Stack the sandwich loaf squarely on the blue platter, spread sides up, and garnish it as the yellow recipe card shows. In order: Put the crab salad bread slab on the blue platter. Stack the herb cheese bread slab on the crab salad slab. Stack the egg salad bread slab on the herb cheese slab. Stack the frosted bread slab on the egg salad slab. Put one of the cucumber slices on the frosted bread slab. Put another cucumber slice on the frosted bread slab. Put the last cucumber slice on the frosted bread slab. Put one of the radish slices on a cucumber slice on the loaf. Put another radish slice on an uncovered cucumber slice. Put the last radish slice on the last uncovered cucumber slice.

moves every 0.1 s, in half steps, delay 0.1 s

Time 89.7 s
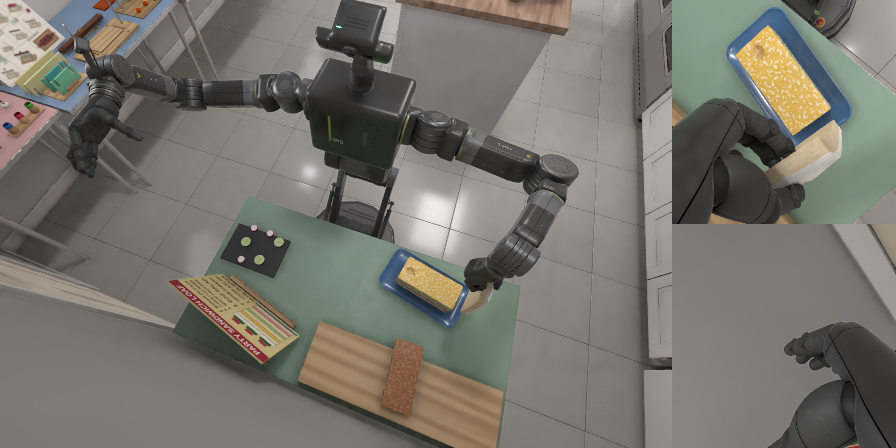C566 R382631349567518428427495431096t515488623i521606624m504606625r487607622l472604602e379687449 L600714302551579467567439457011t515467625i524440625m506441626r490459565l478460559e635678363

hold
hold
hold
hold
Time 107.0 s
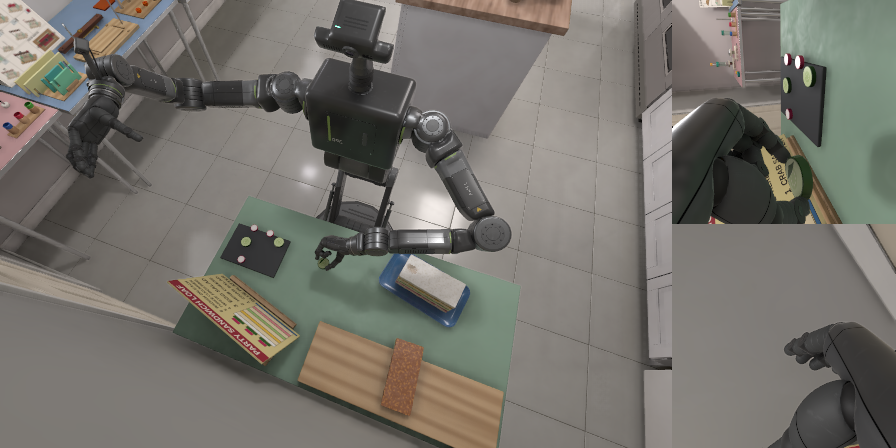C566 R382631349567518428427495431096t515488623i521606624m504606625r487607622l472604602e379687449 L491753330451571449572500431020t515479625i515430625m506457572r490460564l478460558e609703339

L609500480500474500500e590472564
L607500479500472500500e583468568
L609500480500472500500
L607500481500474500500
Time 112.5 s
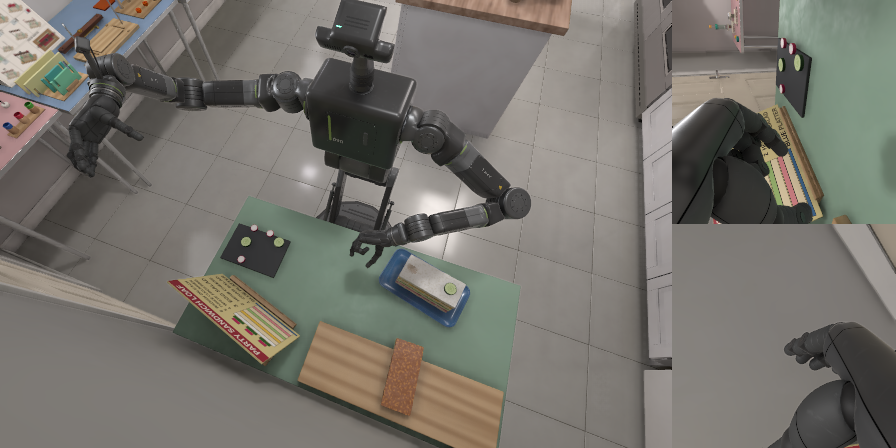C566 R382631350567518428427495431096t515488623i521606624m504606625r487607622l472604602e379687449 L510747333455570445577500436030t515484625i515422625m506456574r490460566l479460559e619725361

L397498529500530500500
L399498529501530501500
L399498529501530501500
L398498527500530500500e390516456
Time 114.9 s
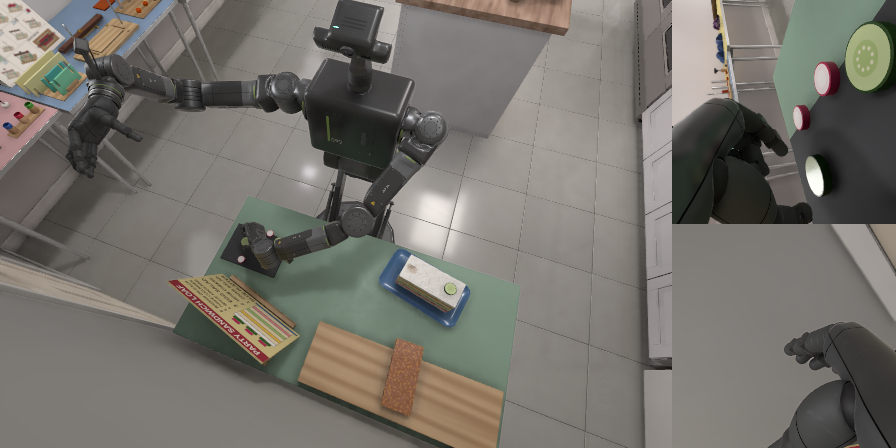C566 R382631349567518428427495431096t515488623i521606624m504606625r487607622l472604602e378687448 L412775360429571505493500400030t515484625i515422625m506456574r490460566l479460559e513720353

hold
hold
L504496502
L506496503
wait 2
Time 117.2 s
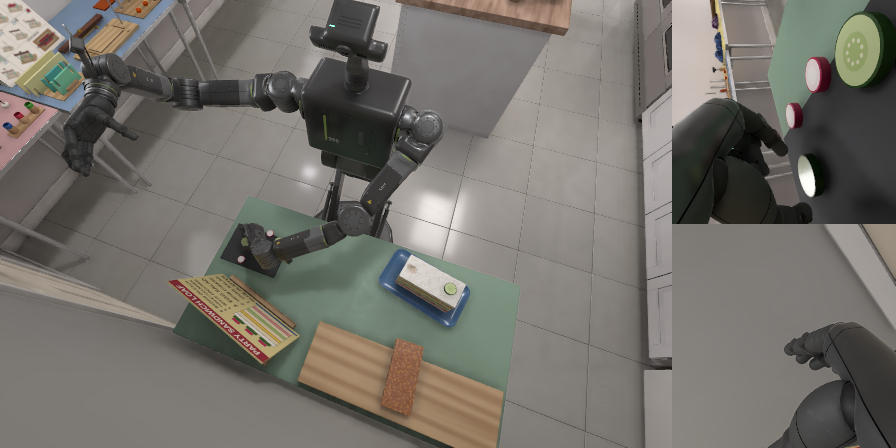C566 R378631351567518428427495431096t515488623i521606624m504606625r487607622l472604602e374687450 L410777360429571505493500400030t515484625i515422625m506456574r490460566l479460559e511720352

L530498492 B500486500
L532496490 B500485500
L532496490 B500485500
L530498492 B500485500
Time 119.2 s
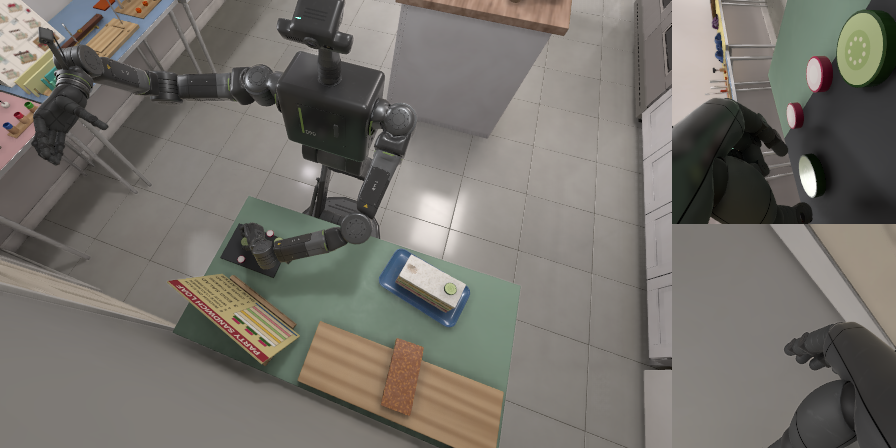C566 R360631358567518428427495431096t515488623i521606624m504606625r487607622l472604602e357687457 L410777360429571505493500400030t515484625i515422625m506456574r490460566l479460559e512723348

L493520504
L497516503
hold
L503502500
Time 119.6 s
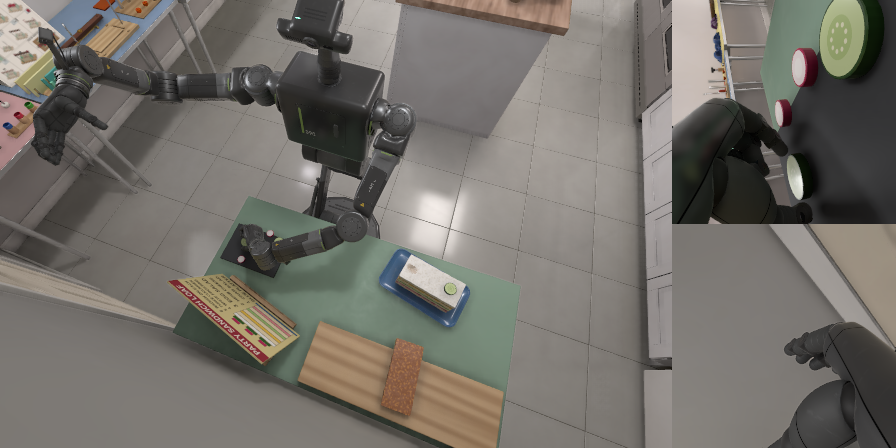C566 R360632358567518428427495431096t515488623i521606624m504606625r487607622l472604602e357687457 L408782361429571505493500400030t514484625i515422625m506456574r490460566l479460559e510724351

Lt501496500i500503500
Lt501494500i500505500
hold
Lt501495500i500506500
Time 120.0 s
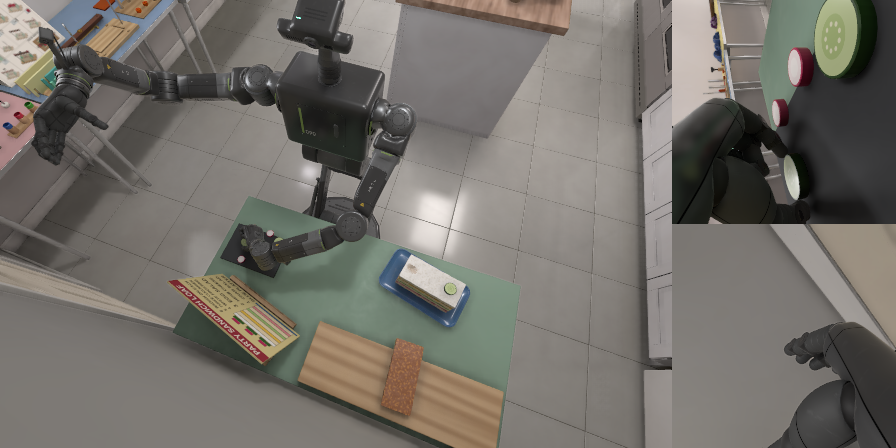C566 R360631358567518428427495431096t515488623i521606624m504606625r487607622l472604602e357687457 L408782360429570505493500400025t514481625i515425625m506456574r490460566l479460559e510724351

Lt501495500i500506500
Lt501495500i500506500
Lt502497499i501503499m500500499
Lt502496499i501504499r500500499l500500499
Lm500500498r500500498
hold
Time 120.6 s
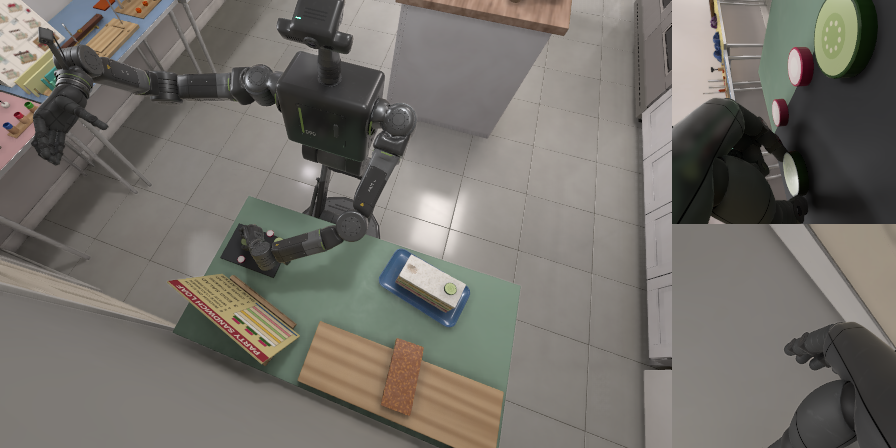C566 R360631358567518428427495431096t515488623i521606624m504606625r487607622l472604602e357687457 L408782361429570505493500400020t514477624i515428625m507456573r490460565l479460559e510724351

Ll500500499
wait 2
L506482500
L506460500
L507432499
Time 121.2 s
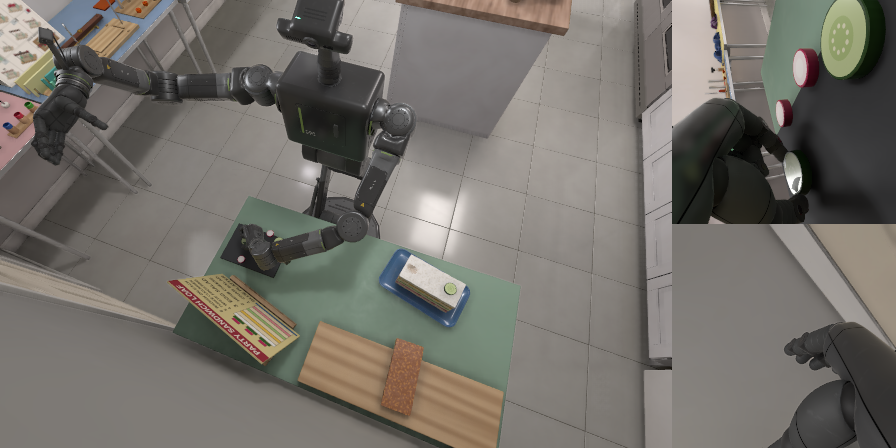C566 R360632358567518428427495431096t515488623i521606624m504606625r487607622l472604602e357687457 L409778360429571505493500400019t515477624i515429625m507456572r490460564l479460558e511723349

L513414499500498500500
L520400495500494500500
L530400494500492500500
L556416490500488500500
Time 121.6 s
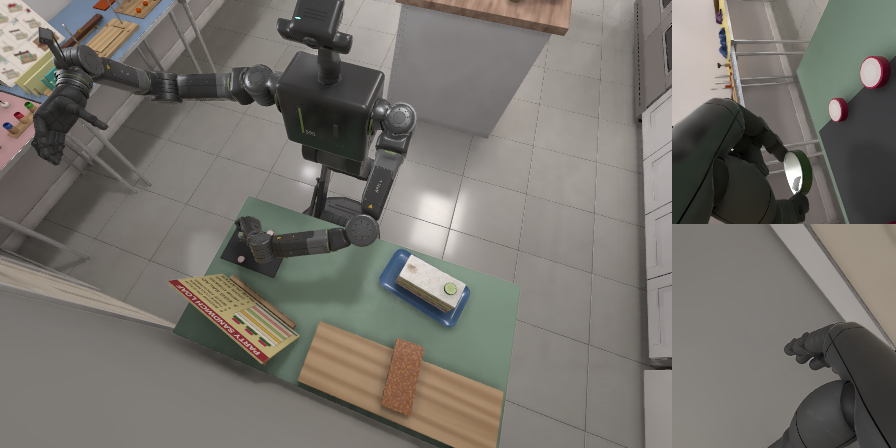C566 R360631358567518428427495431096t515488623i521606624m504606625r487607622l472604602e357687457 L412758359429571502497500400019t515477624i515429625m507456572r490460564l479460558e519713341

L580436484501482501500
L597466480501478501500
L606486477500476500500
L610496476500474500500
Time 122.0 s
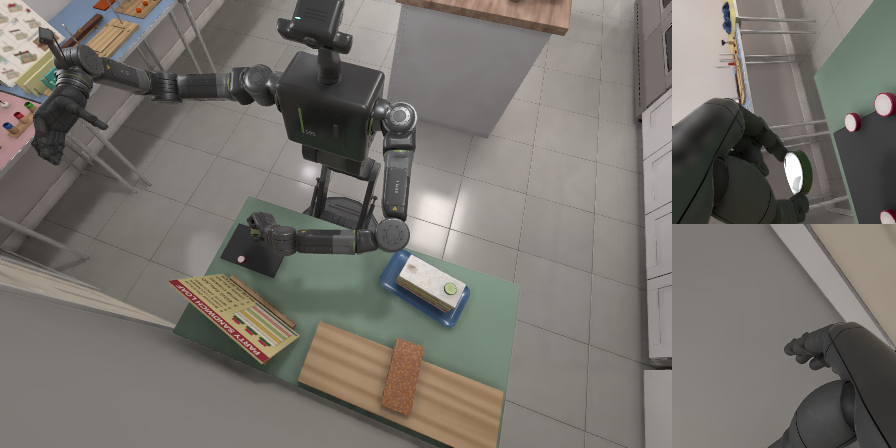C566 R361631358567518428427495431096t515488623i521606624m504606625r487607622l472604602e357687457 L435749354430571488516499401019t515477624i515429625m507456572r490460564l479460558e543708335

L607498479501474501500
L607500479501474499500
L606500477500474500500
L605498476500474500500
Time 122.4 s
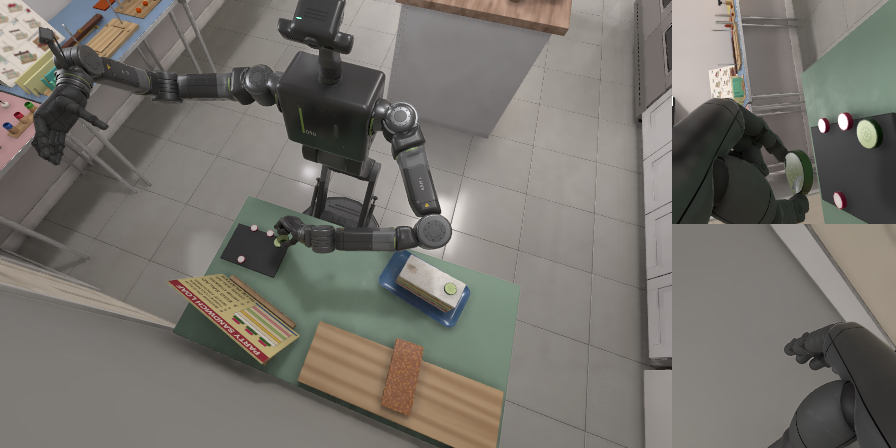C566 R360631358567517428427495431096t515488623i521606624m504606625r487607622l472604602e357687457 L458750348434570475535500406019t515477624i515429625m507456572r490460564l479460558e570704338

L607500476500474500500
L609500477500474500500
L607500479500476500500
L607498476500476500500
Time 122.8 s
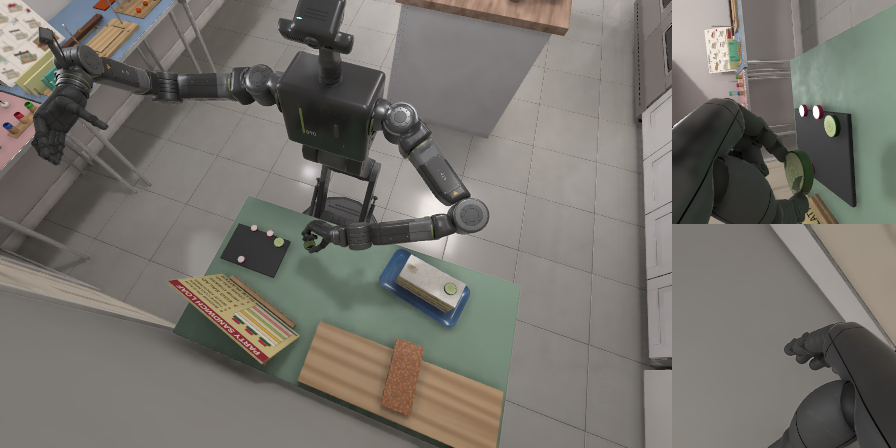C566 R361631358567518428427495431096t515488623i521606624m504606625r487607622l472604602e357687457 L478750344439570464550500414019t515477624i515429625m507456572r490460564l479460558e593699350

L606498474501474499500
L605498476500474500500
L605500476500474500500
L606500474500474500500
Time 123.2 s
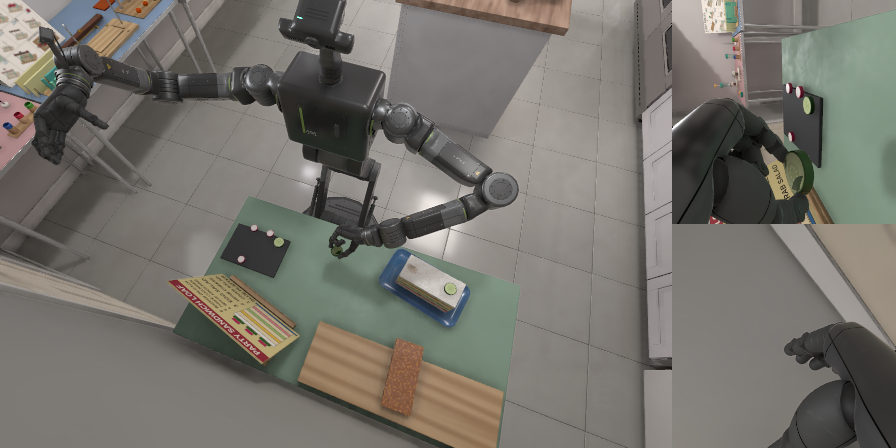C566 R361631358567518428427495431096t515488623i521606624m504606625r487607622l472604602e357687457 L505750337448571452568500427019t515477624i515429625m507456572r490460564l479460558e611692367

L605500473500474500500
L605500473500474500500
L605500473501474499500
L603500474500474500500
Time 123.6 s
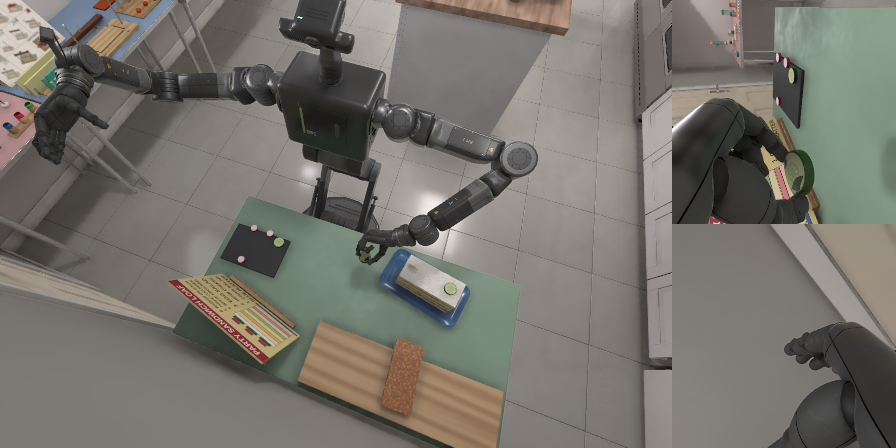C566 R361631358567518428427495431096t515488623i521606624m504606625r487607622l472604602e357687457 L525750332457571444580500440019t515477624i515429625m507456572r490460564l479460558e620681384

L603500474500474500500e522470569
L605500473500472500500e518478567
L605498473500472500500
L605500473499474499500
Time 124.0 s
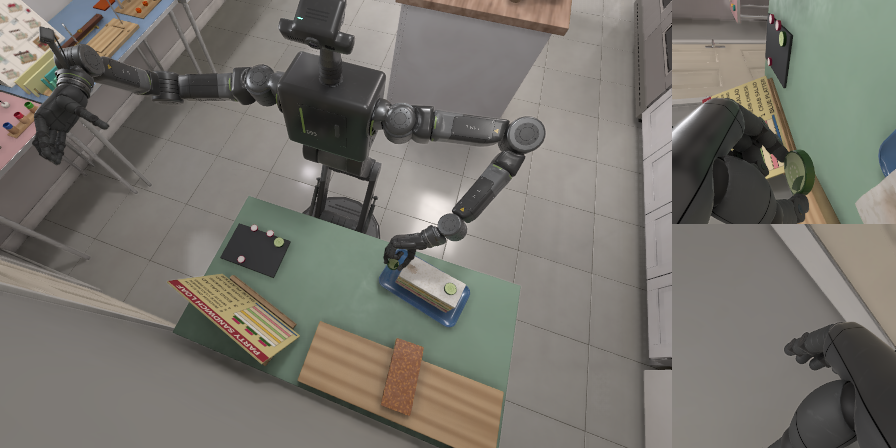C566 R361631358567517428427495431096t515488623i521606624m504606625r487607622l472604602e357687457 L548749326469570436590501457019t515477624i515429625m507456572r490460564l479460558e624675398

L603502474501474499500
L599504473501474499500
L595512474500476500500
L565530482500484500500
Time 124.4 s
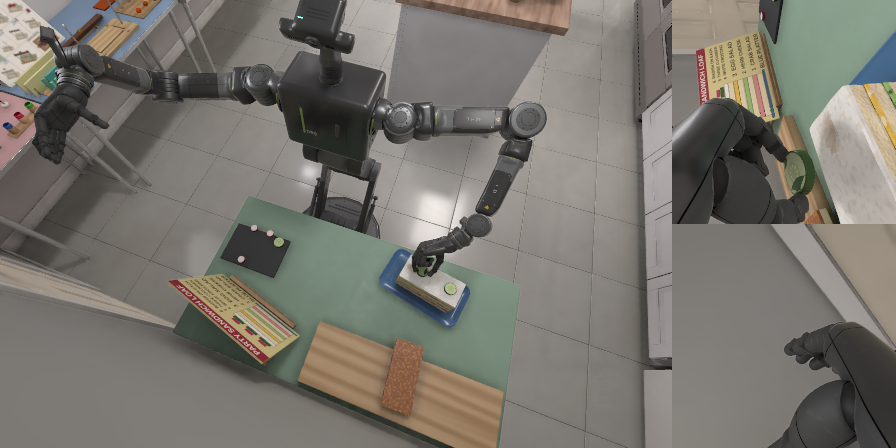C566 R361631358567518428427495431096t515488623i521606624m504606625r487607622l472604602e357687457 L571751321482571432597501475019t515477624i515429625m507456572r490460564l479460558e625674406

L534544490500490500500
L512540495
L502528496
L499514499500500497500
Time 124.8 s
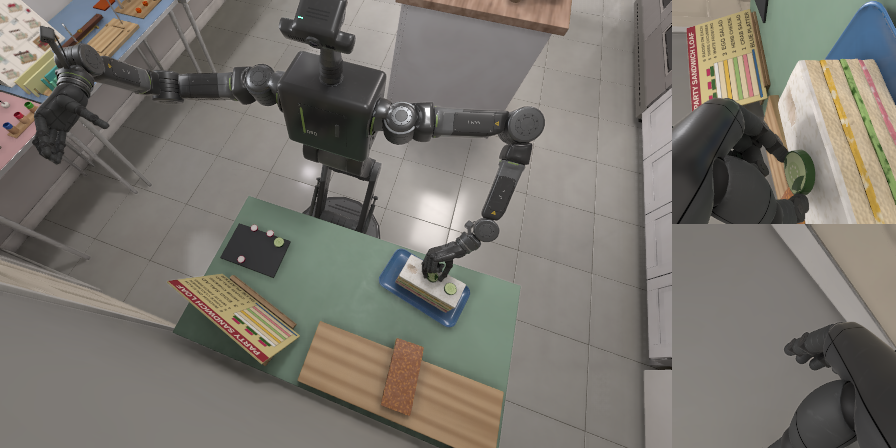C566 R361631358567518428427495431096t515488623i521606624m504606625r487607622l472604602e357687457 L576759320485570431598501479019t515477624i515429625m507456572r490460564l479460558e625677404

hold
hold
hold
hold
hold
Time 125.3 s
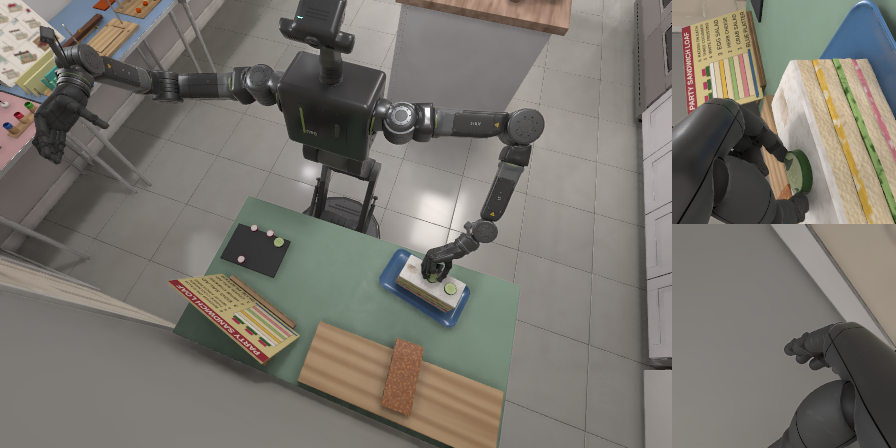C566 R361631358567518428427495431096t515488623i521606624m504606625r487607622l472604602e357687457 L576759320485571431598500479019t515477624i515429625m507456572r490460564l479460558e625677403

L497500497
hold
L496500498
hold
hold
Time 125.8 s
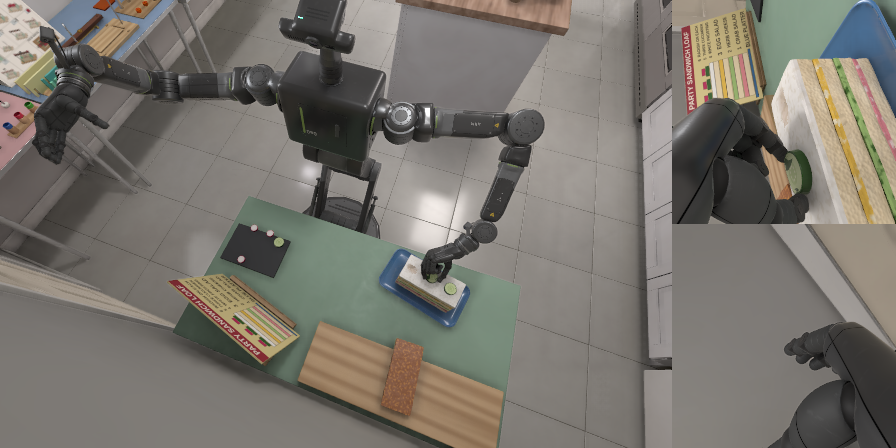C566 R361631358567518428427495431096t515488623i521606624m504606625r487607622l472604602e357687457 L575760319485571431598500479019t515477624i515429625m507456572r490460564l479460558e625677403

hold
Lt500498500
Lt500501500i500499500m500500501r500500501l500500501
Lt500505500i500495500m500500502r500500502
Lt500506500i500494500l500500501
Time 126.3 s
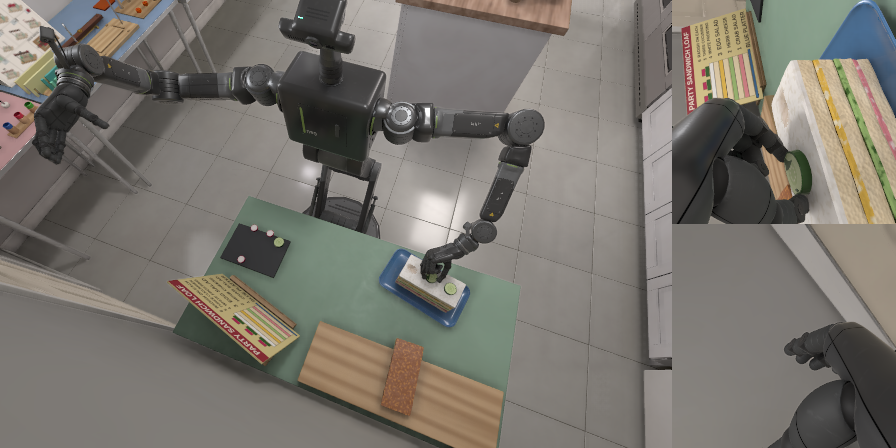C566 R361631358567518428427495431096t515488623i521606624m504606625r487607622l472604602e357687457 L575760320485571431598500479023t515480624i515426625m507457574r490460565l479460559e625677403

Lt500505500l500500501
hold
hold
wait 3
L499480499t500501500i500499500
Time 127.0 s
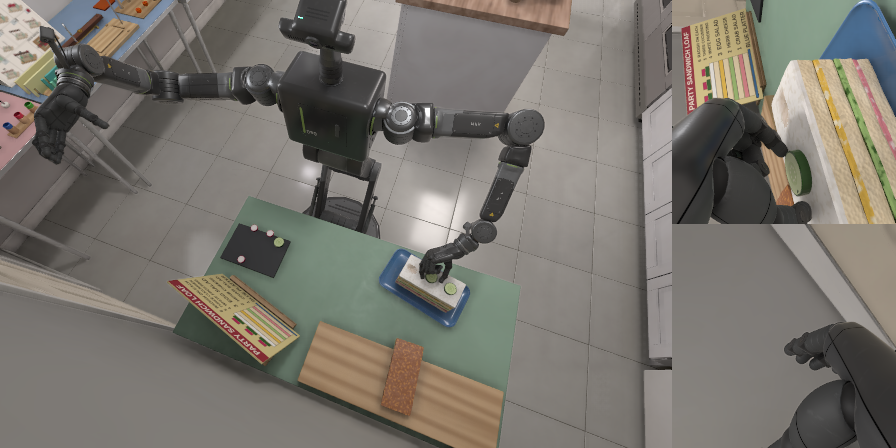C566 R361631358567518428427495431096t515488623i521606624m504606625r487607622l472604602e357687457 L575760320485571431598500479029t515483624i515423625m507457574r490460566l478460559e625677403

L493460501500502500500e502490520
L473444509500506500500
L450440516500512500500
L424462523500520500500
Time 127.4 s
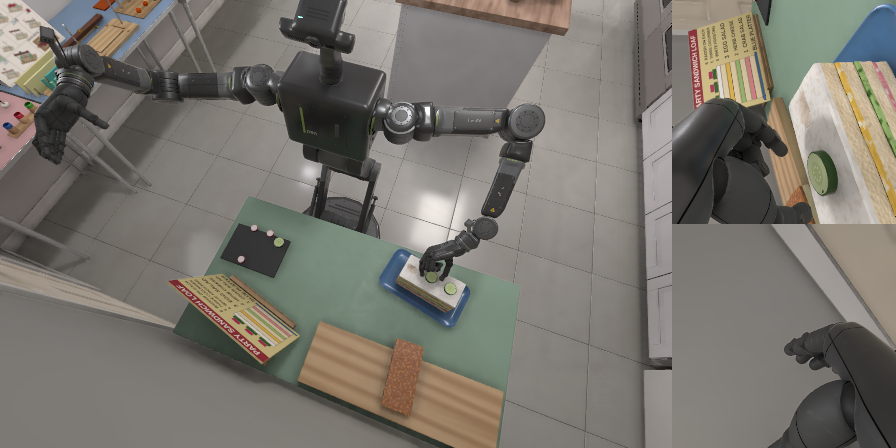C566 R361631358567518428427495431096t515488623i521606624m504606625r487607622l472604602e357687457 L569749321482571432597500474030t515484624i515422625m507457574r490460566l478460559e625673406

L404484528500524500500
L395496530501526501500
L394500531501528501500
L396500531500528500500
